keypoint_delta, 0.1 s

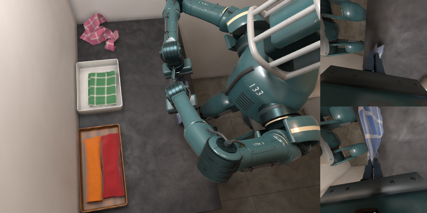R 148 911 538, 31 95 -3, -95 31 -8, 4. L 158 911 393, 30 95 7, -95 30 -7, 4. Camera 1063, 5 91 42, 100 -6 0

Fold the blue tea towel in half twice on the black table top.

R500500500496501500504499500 L501500500505499501496502500
